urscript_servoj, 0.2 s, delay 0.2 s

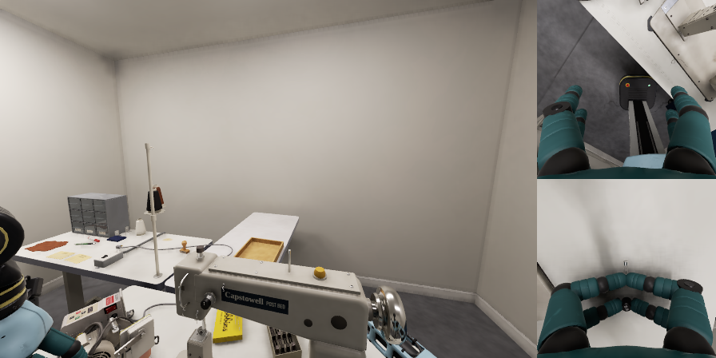R joints 18 53 -9 81 53 -95 55, 455 -483 -8, 0 0 -100, 56 -83 0, 0, tips 19 -6 108, 19 6 108, -19 12 108, -19 -12 108. L joints 123 38 -97 97 -62 100 -30, 439 136 325, 0 0 -100, 0 -100 0, 112, tips 19 66 131, 19 -66 131, -19 -66 131, -19 66 131. Torso joints 627. Base. Head -29 7. Camera 134 -45 629, 87 -48 -13, -48 -88 0
servoj([0.3137, 0.9199, -0.1613, 1.4150, 0.9246, -1.6564, 0.9533]) # right
rq_move(255) # right
set_thumb([0.019, -0.006, 0.108]) # right
set_index([0.019, 0.006, 0.108]) # right
set_middle([-0.019, 0.012, 0.108]) # right
set_ring([-0.019, -0.012, 0.108]) # right
servoj([2.1527, 0.6598, -1.6954, 1.6983, -1.0857, 1.7455, -0.5177]) # left
rq_move(0) # left
set_thumb([0.019, 0.066, 0.131]) # left
set_index([0.019, -0.066, 0.131]) # left
set_middle([-0.019, -0.066, 0.131]) # left
set_ring([-0.019, 0.066, 0.131]) # left
set_torso([0.627])
set_base([0.000, 0.000, 0.0000])
set_head([-0.4998, 0.1271])

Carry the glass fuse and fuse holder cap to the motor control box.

servoj([0.2304, 1.0075, -0.0964, 1.4776, 1.0065, -1.6652, 0.8019]) # right
set_thumb([0.019, -0.001, 0.104]) # right
set_index([0.019, -0.003, 0.101]) # right
set_middle([-0.019, 0.000, 0.100]) # right
set_ring([-0.019, 0.000, 0.099]) # right
servoj([2.1534, 0.6603, -1.6951, 1.7001, -1.0853, 1.7455, -0.5163]) # left
set_base([0.000, 0.000, 0.0001])
